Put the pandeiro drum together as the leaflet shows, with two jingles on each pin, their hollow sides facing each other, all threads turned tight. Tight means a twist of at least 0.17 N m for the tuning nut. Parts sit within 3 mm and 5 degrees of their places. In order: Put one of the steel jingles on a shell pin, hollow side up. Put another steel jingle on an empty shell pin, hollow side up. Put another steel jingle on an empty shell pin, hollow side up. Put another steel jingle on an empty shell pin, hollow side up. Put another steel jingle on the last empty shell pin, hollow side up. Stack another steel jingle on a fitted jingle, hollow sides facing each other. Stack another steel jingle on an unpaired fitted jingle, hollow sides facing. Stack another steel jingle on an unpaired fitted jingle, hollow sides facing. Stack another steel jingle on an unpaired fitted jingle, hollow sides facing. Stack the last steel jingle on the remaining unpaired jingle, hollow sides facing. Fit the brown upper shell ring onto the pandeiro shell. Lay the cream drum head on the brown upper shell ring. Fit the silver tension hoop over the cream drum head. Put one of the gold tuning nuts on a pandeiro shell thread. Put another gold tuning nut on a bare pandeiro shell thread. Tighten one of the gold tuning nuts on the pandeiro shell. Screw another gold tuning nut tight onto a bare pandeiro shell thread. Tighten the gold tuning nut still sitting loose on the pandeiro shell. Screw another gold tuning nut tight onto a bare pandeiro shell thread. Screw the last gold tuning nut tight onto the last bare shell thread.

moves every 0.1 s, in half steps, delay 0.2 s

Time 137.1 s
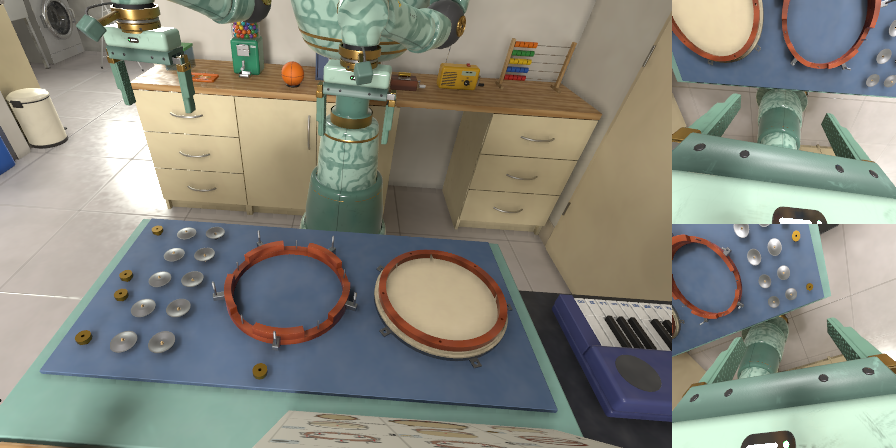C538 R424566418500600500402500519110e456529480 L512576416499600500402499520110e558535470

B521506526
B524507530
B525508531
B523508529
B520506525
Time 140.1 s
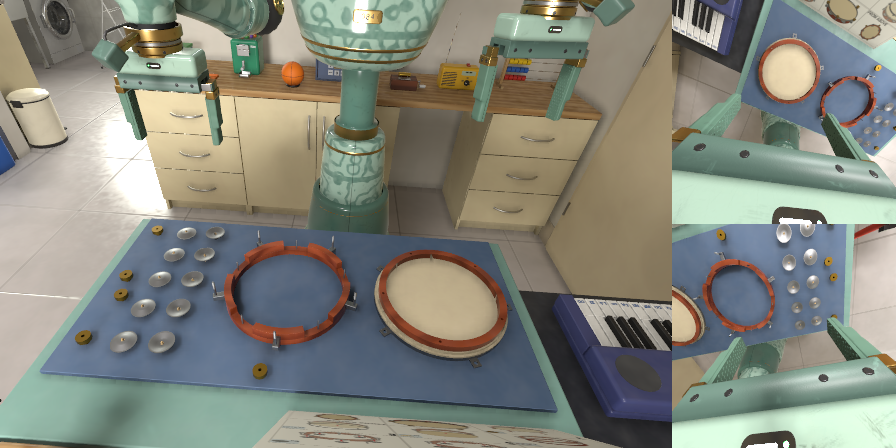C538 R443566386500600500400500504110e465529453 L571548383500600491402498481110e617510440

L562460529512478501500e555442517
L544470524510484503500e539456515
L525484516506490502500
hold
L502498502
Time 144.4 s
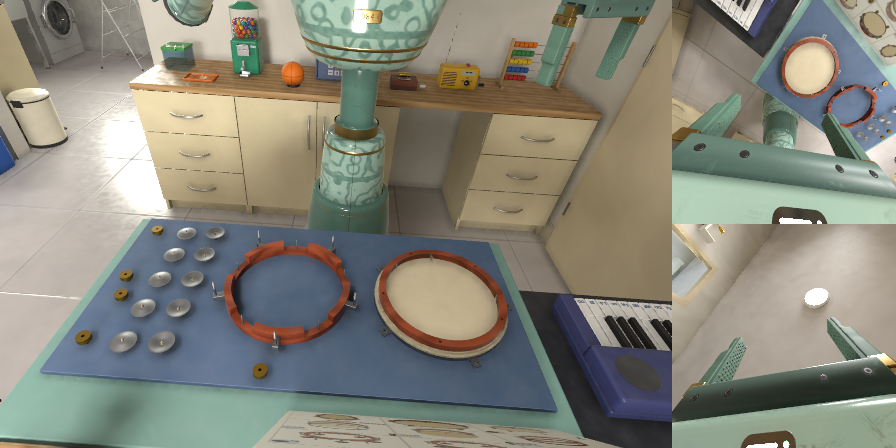C538 R433480367453448429586491450110e425529467 L588537390500600500408500462110e636492444

R607624449544442570500e449452486
R581648469548446568500
R549664492553450565500
R519676512557454563500
R492668527555458559500
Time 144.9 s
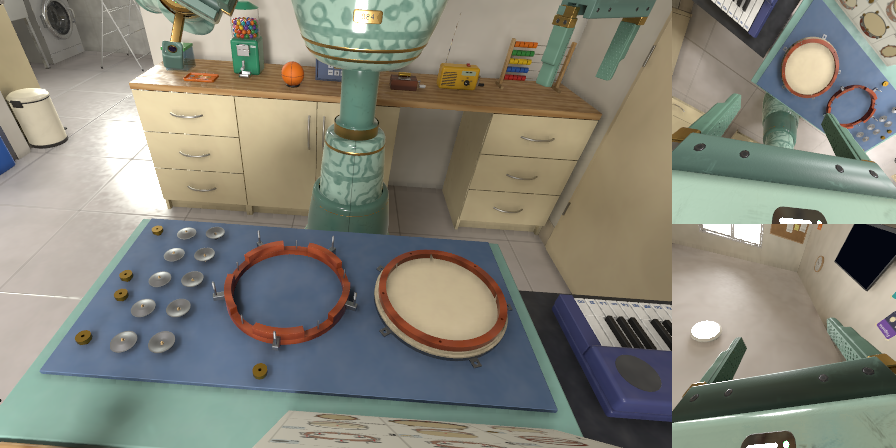C538 R464506352526473407585551509110e411517465 L588538390500600500408500462110e636492444

R477644540549458556500
R478610548542456554500
R490570549530454549500
R504536547520452546500e492474481
R512514545510448545500e500482480
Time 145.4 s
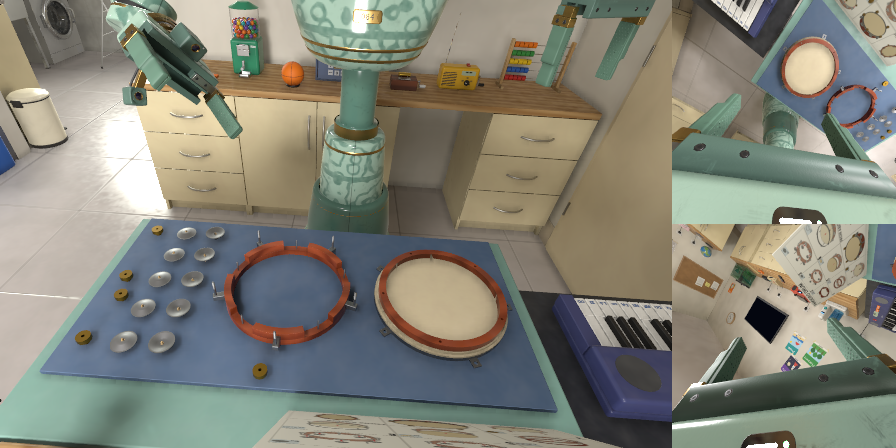C538 R464545359558534426537570561110e402506463 L588538390500600500408500462110e636492444

R511502541506446545500e504484480
R503498540504448543500e504484478
R491498539505450541500e504484480
R481496537503452540500e503486482
R473494534503454540500e505486482
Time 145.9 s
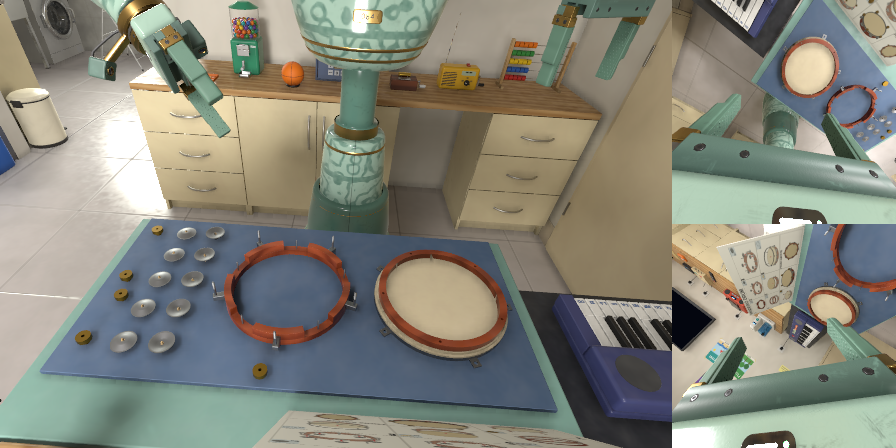C538 R466550371564565459476567570110e402501459 L588538390500600500408500462110e636492444

R467492531503458538500e503486482
R462488527503460536500e503486482
R458488523503462534500e503486484
R454484518503464534500e505486484
R454482516501466532500e505488486
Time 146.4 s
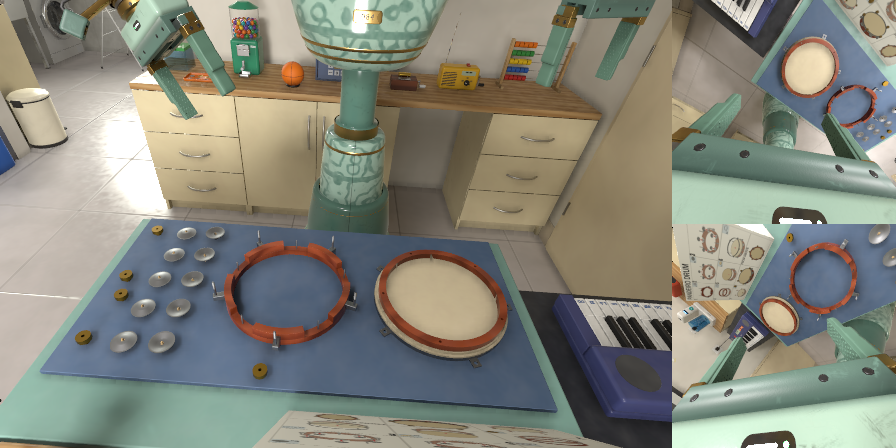C538 R458549379548586483430550552110e402498455 L588538390500600500408500462110e636492444

R455480514501468530500e503490488
R457480510502472528500e503490488
R457478506502476526500e503490488
R459478505502478524500e505492490
R463480505502480522500e505492490
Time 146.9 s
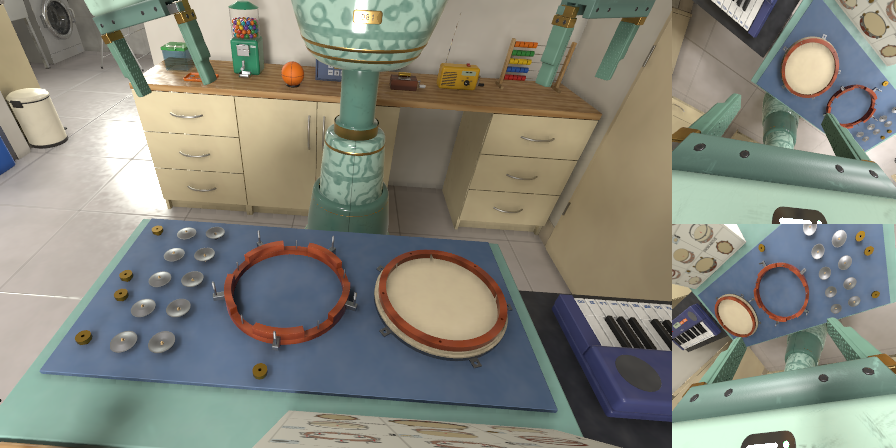C538 R446545383526597495407526527110e403495452 L588538390500600500408500462110e636492444

R468482503502482520500e503490492
R470484501500486518500e501492494
R474486500501488514500e501494494
R480486500501490512500e502496496
R486488501501492508500e502496496
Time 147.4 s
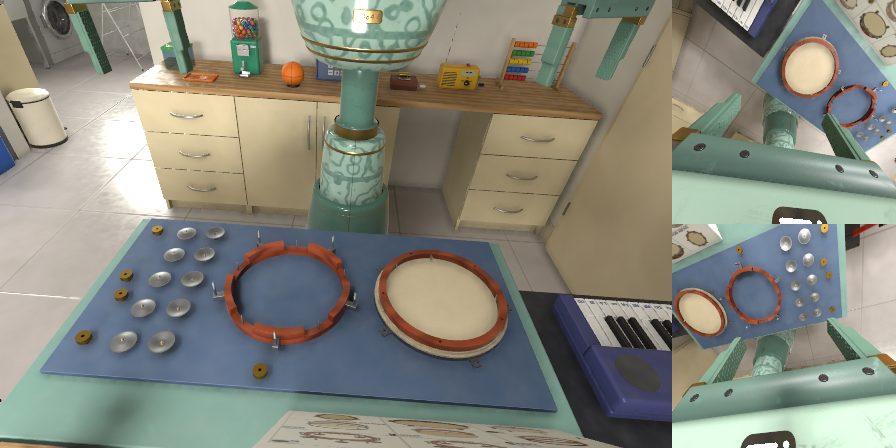C538 R437540384507600499401507510110e403493450 L588538390500600500408500462110e636492444

R490492501499496506500e500498498
R494496501500498504500
hold
hold
hold
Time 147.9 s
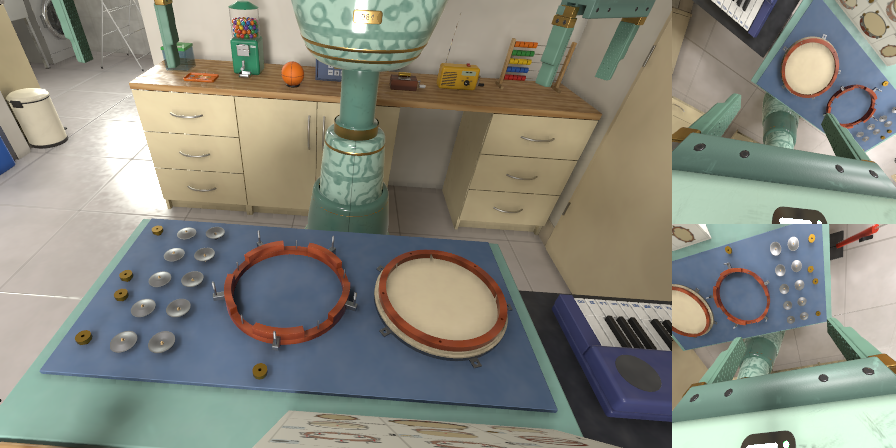C538 R433538384500600500400500504110e403492449 L588538390500600500408500462110e636492444

R500502500 L500502500
R500508500e498502498 L500508500e502498498
R500516500e496506500 L500514502e504500496
R500522502e494514499 L500522502e506508499
R500526500e496520500 L500528500e504518498
R502536502e496528498 L500536500e504526498
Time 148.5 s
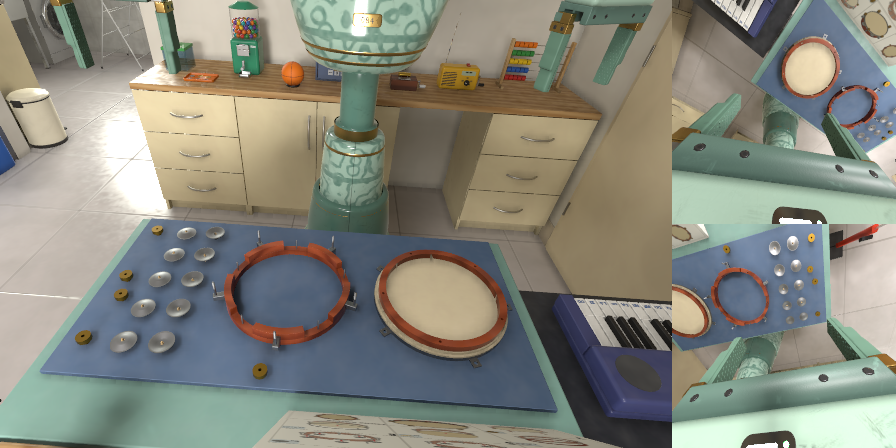C538 R433540384500600500400500504110e403493449 L588540390500600500408500462110e636492444

R502542500e496534498 L502542500e504530498
R500550502e496540500 L500550502e504536498
R498550500e496540500 L500552500e502540498
R500548500e496540498 L500548500e502540498
R500548500e496542498 L500546502e502540498
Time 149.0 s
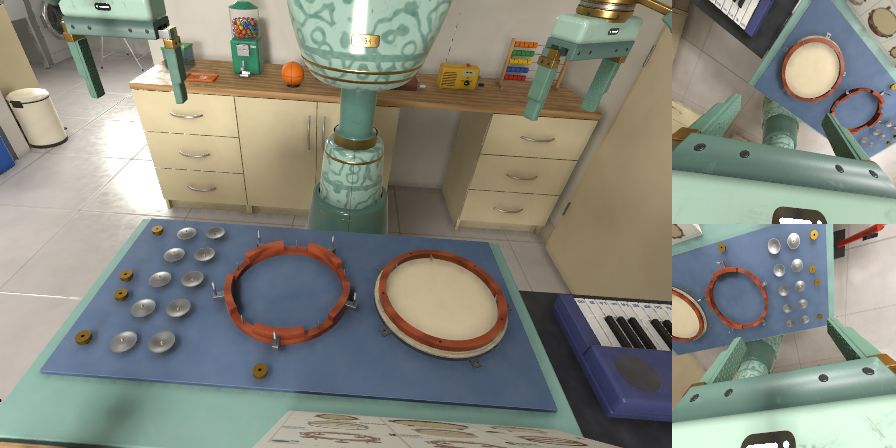C538 R433551384500600500400500504110e402500449 L588551390500600500408500462110e637499443

R500544502e496540498 L500542502e502538496
R500542502e496540498 L500542500e502540496
R500546500e496542498 L500546500e502542496
R500546500e498544498 L500548502e502542496
R500542500e498542498 L500544502e502540496
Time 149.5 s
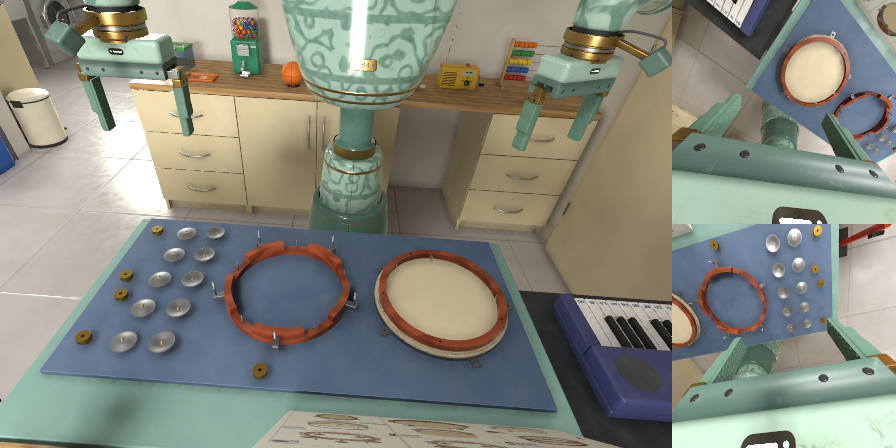C538 R433563384500600500400500504110e401511449 L588563389500600500408500462110e638509442

R500540502e496538498 L500540500e502538496
R500542502e496540498 L500542500e502538496
R500542502e496540498 L500542500e502538496
R500542500e496540496 L500542502e502540496
R500540500e496538496 L500540502e502540496
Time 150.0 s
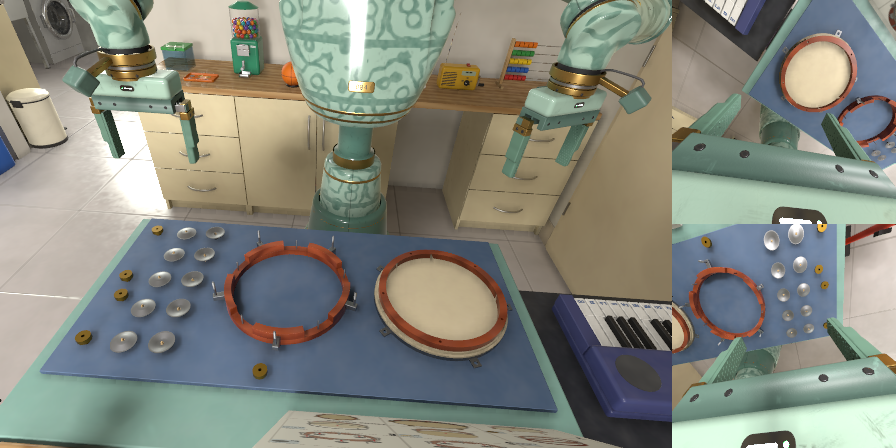C538 R433575384500600500400500504110e400522448 L588575389500600500408500462110e639520442

R500540500e496538496 L500540502e502538496
R500542502502500500500e496538496 L500540500e502538494
R500544502e496542496 L502544500e502540494
R500544500e494544498 L502544500e502542494
R500544500e494542498 L500544500e502542494
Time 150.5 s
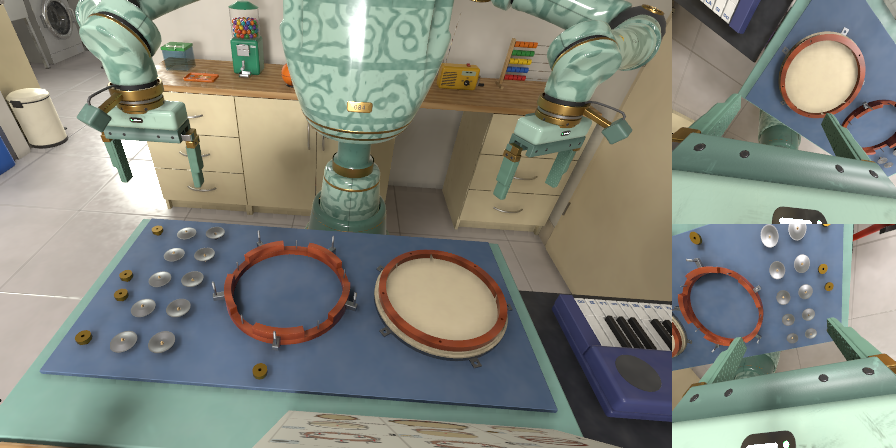C538 R433586384500600501400500504110e399532448 L588586389500600500408500462110e639530441

R500542500e494540498 L498542502e502542494
R500540502e494540498 L500540502e502540494
R500544502e494542498 L500542502e502540494
R500542500e494540498 L500542500e502540494
R502540500e494538498 L500540500e502538494
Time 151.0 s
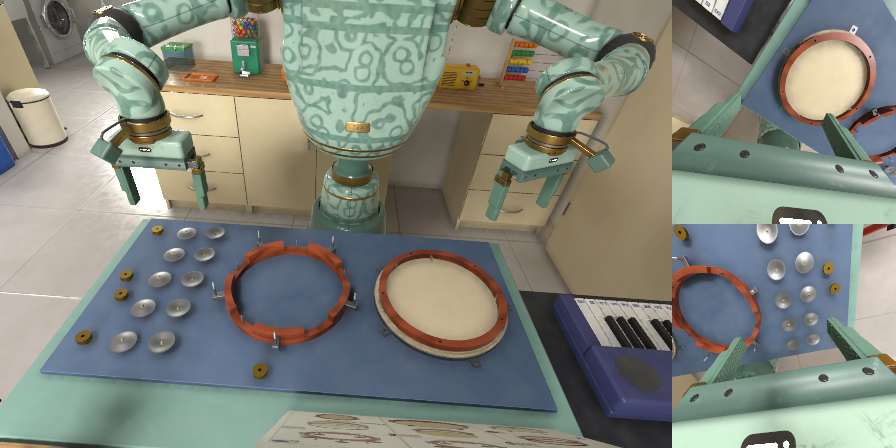C538 R433597384500600501400500504110e398543447 L588597389500600500408500462110e640541440

R502536500e492536497 L502536500e504536494
R500542502e492540497 L502542502e505540492
R500546500e492544497 L500546502502500500500e505544492
R500548500e492544495 L498546500e503544492
R500544500e492542497 L500544500e505542492
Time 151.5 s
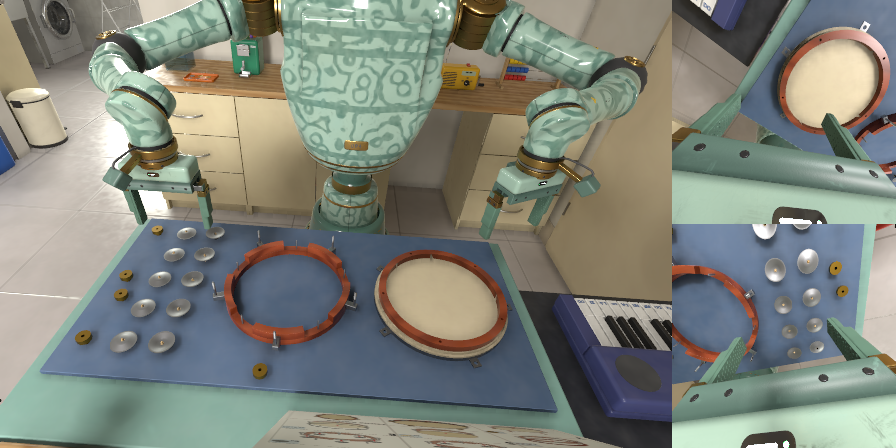C538 R433608384500600501400500504110e396553446 L588608390500600500408500462110e642551439

R500540502e492540497 L500542502e506540495
R500540502e492540497 L500542502e506540495
R500540500e492540495 L500540500e504540494
R500540500e492538495 L500540500e504540494
R500538502e490536497 L500538502e506538495
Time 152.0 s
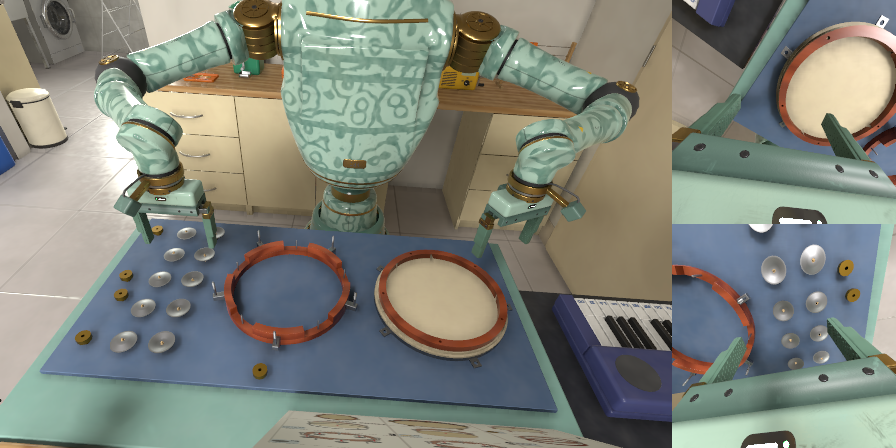C538 R433620384500600501400500504110e394564445 L588620389500600501408500462110e643562437

R500532502e490534497 L500532502498500500500e506534495
R500526502e490532495 L500526502e507532493
R500516500e492522497 L500518500e504522494
R500510500498500500500 L500510500
hold
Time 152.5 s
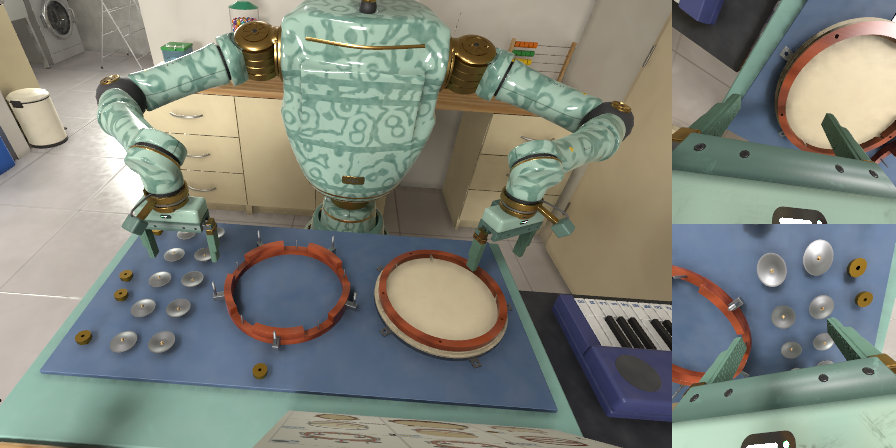C538 R433628384500600501400500504110e392573443 L588628390500600500407500462110e645571435

hold
hold
hold
hold
R502498502500500500460 L502500502500500500460
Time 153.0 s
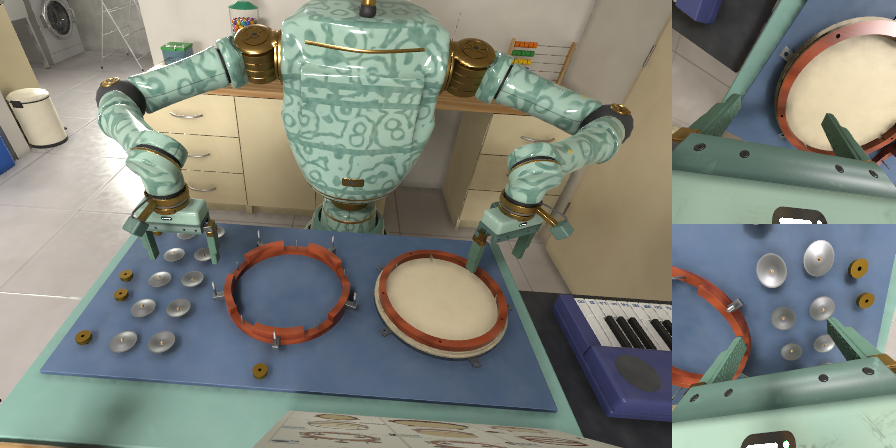C538 R433629383500600500400500504110e392574443 L588629389500600500407500462110e645572435

R502498502502500498460 L502500502500500500460
R500500502502500498464 L500500502500500500460
R500500502500500500500 L500500502500500500462
hold
hold
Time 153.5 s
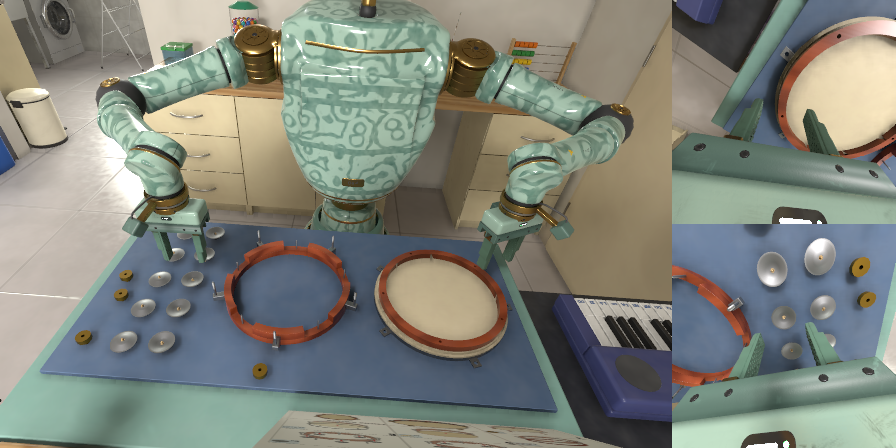C538 R433629384501600501400501504056e392574443 L588629390500600500408500462040e645572435

L500500500
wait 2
R500500500
hold
R500502500
R500518502
R502536502
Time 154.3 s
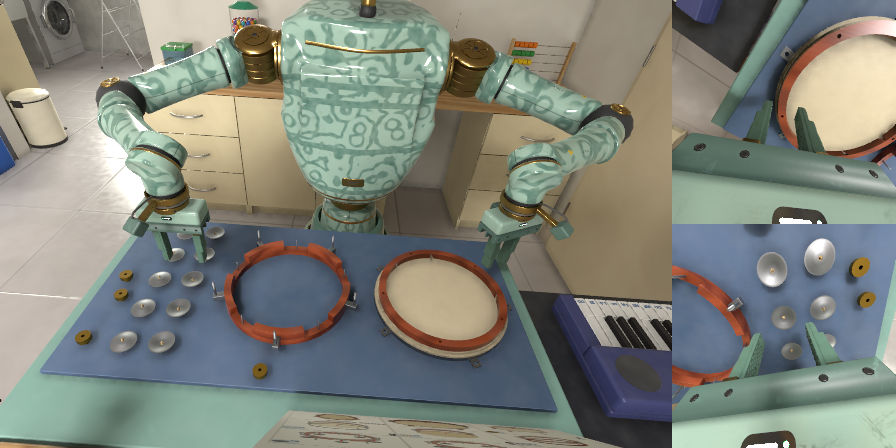C538 R433629384500600500400500504056e392574443 L588629390500600500408500462032e645572435

R502554502
R502560500
R500552500
R500538500
R500520502
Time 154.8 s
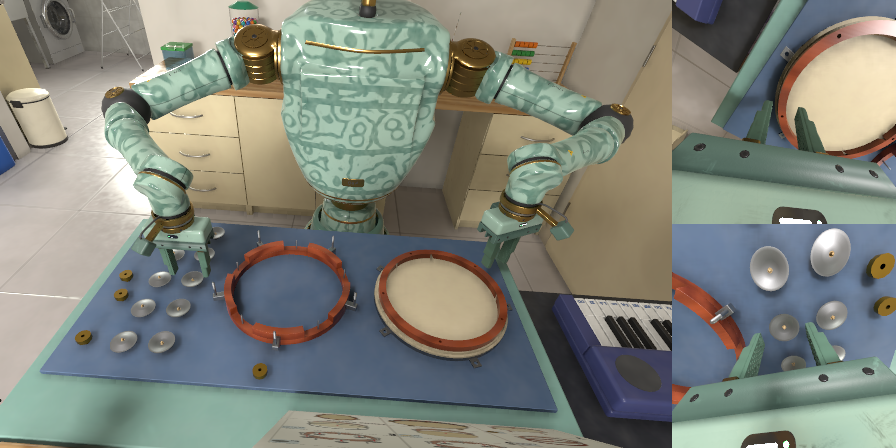C538 R434641384500600501400500504056e393579444 L588629390500600500407500462032e645572435

hold
hold
hold
R500500500500500500460
R500500500500500500460
R500500500500500500460
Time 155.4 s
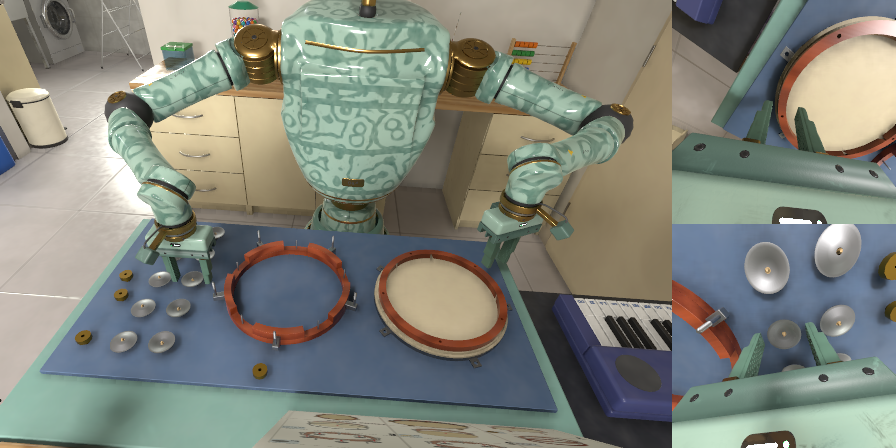C538 R434644384500600500400500504056e393581444 L588629390500600500408500462032e645572435

R500498500500500500490
R500498502500500500490
R500500502500500500490
hold
hold
R500498500
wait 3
R500474500
